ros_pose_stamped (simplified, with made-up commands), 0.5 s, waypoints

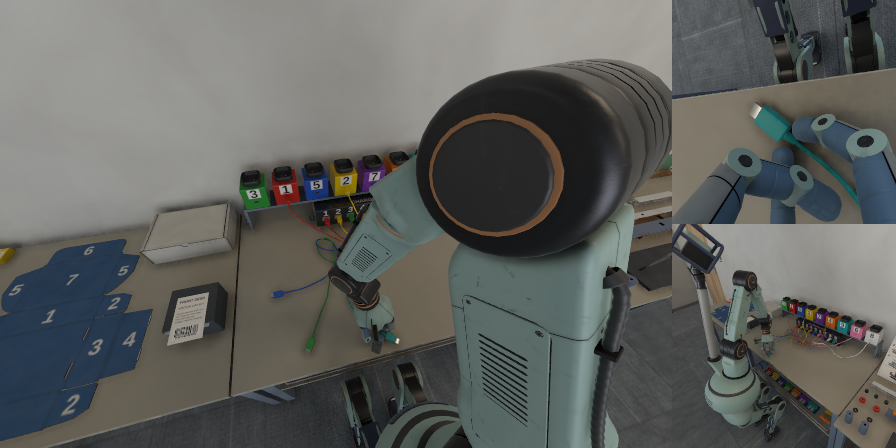R 199 26 17, -30 -32 -90, 60 67 -44, 25, tips 0 28 102, 15 7 146, -15 7 146. Base. Camera 60 192 644, 64 -16 -75, -24 -97 0
pose: {position: {x: 0.1992, y: 0.0259, z: 0.0173}, orientation: {x: -0.347, y: -0.910, z: 0.210, w: 0.083}}
gripper: {position: 0.0249}
thumb: {thumb_x: 0.0000, thumb_y: 0.0283, thumb_z: 0.1020}
index: {index_x: 0.0150, index_y: 0.0074, index_z: 0.1460}
middle: {middle_x: -0.0147, middle_y: 0.0071, middle_z: 0.1461}
base: {forward: 0.0000, left: 0.0000, turn_left: 0.000}

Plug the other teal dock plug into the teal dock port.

pose: {position: {x: 0.1989, y: 0.0255, z: 0.0159}, orientation: {x: -0.347, y: -0.910, z: 0.209, w: 0.083}}
gripper: {position: 0.0096}
thumb: {thumb_x: 0.0000, thumb_y: 0.0282, thumb_z: 0.1021}
index: {index_x: -0.0051, index_y: -0.0012, index_z: 0.1373}
middle: {middle_x: 0.0054, middle_y: -0.0021, middle_z: 0.1370}
base: {forward: -0.0001, left: 0.0000, turn_left: 0.000}
